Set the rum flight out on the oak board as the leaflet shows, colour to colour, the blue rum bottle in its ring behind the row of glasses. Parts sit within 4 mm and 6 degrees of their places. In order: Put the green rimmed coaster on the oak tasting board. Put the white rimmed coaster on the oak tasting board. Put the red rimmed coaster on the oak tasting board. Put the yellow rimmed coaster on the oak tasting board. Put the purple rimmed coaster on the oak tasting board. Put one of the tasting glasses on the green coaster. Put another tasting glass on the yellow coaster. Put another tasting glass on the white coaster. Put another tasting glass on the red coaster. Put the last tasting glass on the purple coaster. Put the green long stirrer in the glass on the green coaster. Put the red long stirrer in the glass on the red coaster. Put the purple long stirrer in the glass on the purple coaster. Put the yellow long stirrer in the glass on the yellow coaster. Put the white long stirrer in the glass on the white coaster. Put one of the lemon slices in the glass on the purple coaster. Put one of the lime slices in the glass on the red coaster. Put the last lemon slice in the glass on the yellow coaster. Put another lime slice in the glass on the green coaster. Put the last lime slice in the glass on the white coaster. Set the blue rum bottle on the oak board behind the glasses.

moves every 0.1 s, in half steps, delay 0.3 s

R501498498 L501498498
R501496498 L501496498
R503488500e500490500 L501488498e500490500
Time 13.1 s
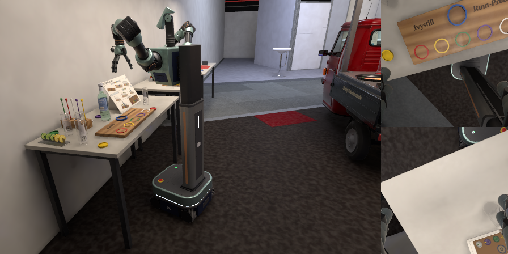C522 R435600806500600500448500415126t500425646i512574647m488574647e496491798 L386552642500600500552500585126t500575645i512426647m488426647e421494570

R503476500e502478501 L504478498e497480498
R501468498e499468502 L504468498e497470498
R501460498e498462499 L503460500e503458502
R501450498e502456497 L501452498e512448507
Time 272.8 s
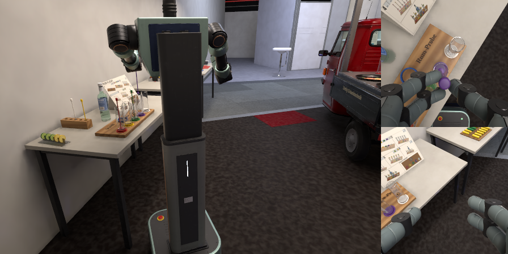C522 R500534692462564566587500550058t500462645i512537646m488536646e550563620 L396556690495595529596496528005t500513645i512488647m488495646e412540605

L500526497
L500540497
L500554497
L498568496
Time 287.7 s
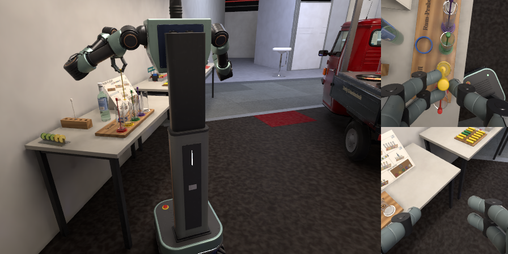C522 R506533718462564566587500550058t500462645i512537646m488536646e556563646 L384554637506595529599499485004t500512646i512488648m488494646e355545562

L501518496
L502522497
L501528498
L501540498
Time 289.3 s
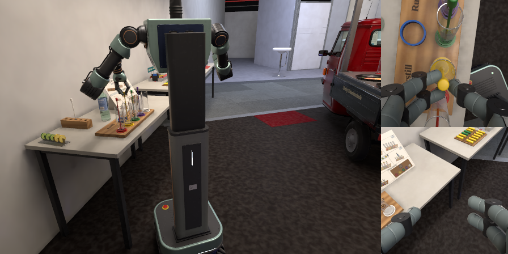C522 R506533718462564566587500550058t500462645i512537646m488536646e556563646 L384593636506596526599498485004t500512646i512488648m488494646e372564546

Lt500498499i500505498
Lt500499500i500501500
L500500497t500501500i500499500m500499500
Lt500502500i500497500m500497500
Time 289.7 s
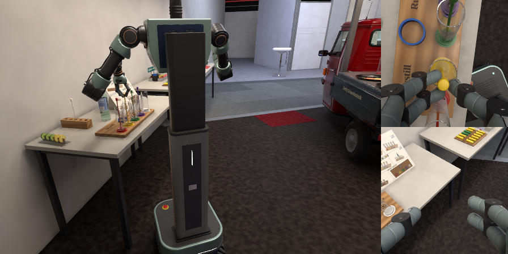C522 R506533718462564566587500550058t500462645i512537646m488536646e556563646 L384595636506596526599498485004t500512646i512488648m488494646e374566546

Lt500504500i500496500m500496500
Lt500505500i500495500m500495500
Lt500507500i500492500m500489501
Li500494499
Li500497499m500492501
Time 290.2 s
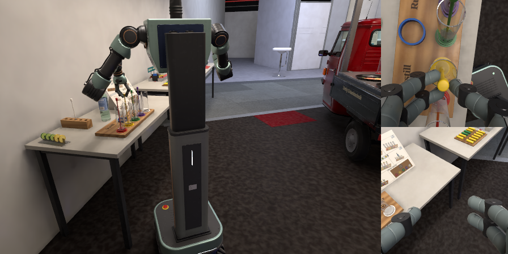C522 R506533718462564566587500550058t500462645i512537646m488536646e556563646 L384596636506596526599498485010t500515646i512485648m488491646e374566546

Lm500496500
hold
hold
hold
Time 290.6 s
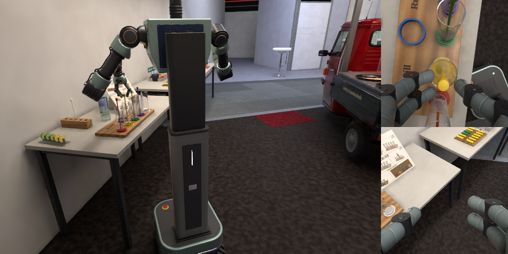C522 R506533718462564566587500550058t500462645i512537646m488536646e556563646 L384596636506596526599498485023t500521646i512480647m488481647e374566546

hold
L501484493
L499468489t500502500i500498500m500498500
L495456486
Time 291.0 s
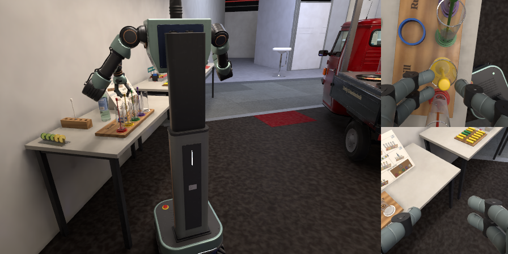C522 R506533718462564566587500550058t500462645i512537646m488536646e556563646 L384596636506596526599498485024t500521646i512480647m488480647e374566546

L490448487497498500500m500498500
L475438490494494501500
L456434498492488501500
L431442507489480501500
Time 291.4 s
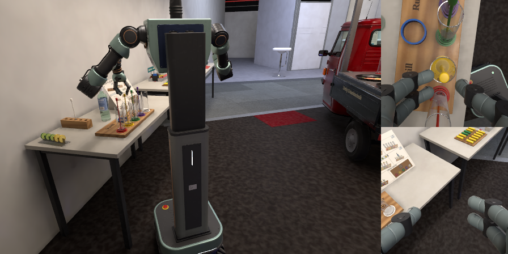C522 R506533718462564566587500550058t500462645i512537646m488536646e556563646 L384589634505596526599498485027t500523646i512478647m488479647e364556545

L411456514489474501500
L399474515489472501500
L396490516492470501500
L394500516494470501500
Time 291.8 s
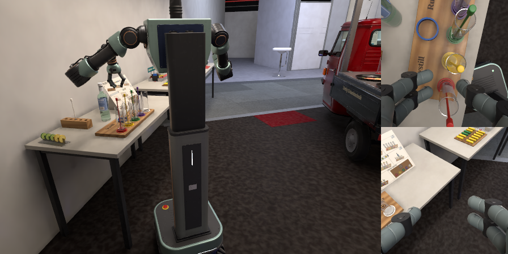C522 R506533718462564566587500550058t500462645i512537646m488536646e556563646 L371576635502598520600499497028t500523646i512478647m488478647e354543551

L394506516496470502500
L396514516499472502500
L396518516503472502500
L396522516505474504500
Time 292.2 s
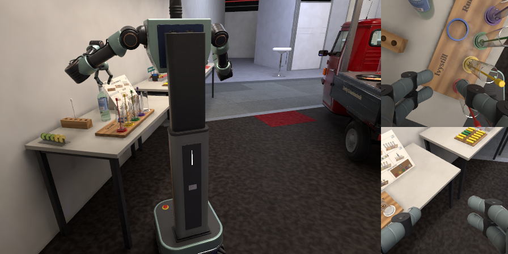C522 R506533718462564566587500550058t500462645i512537646m488536646e556563646 L348574639499599514598499520028t500523646i512478647m488478647e354544557

L398524514505474507500
L399528512507474508500
L397532511509474507500
L401534509511476509500
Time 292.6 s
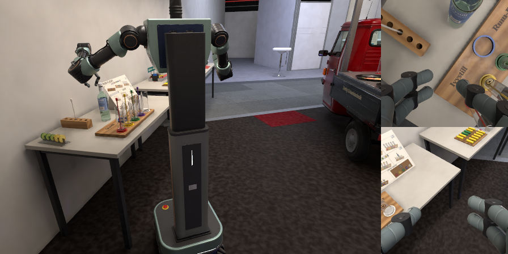C522 R506533718462564566587500550058t500462645i512537646m488536646e556563646 L325579643496599514592498539028t500523646i512478647m488478647e355545564

L403536508511476511500
L415536505511478511500
L434534504510482510500
L454530504507488508500
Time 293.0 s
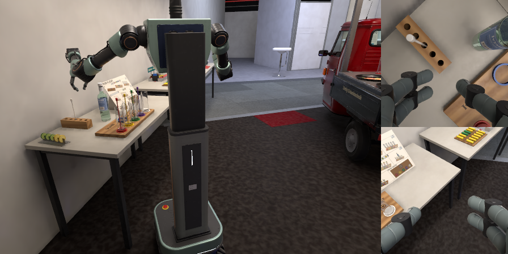C522 R506533718462564566587500550058t500462645i512537646m488536646e556563646 L302586645489597519583499556028t500523646i512478647m488478647e355544572

L472522503505492507500
hold
L498500499
hold
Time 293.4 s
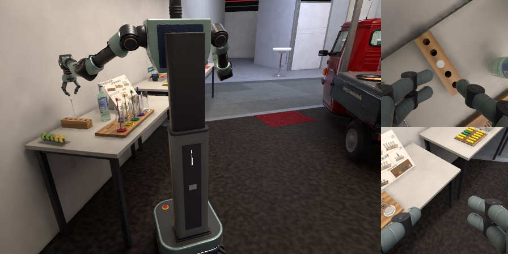C522 R506533718462564566587500550058t500462645i512537646m488536646e556563646 L289593647482596523576499565028t500523646i512478647m488478647e356544577

hold
L502510501
L499524504499500502500
L497536508
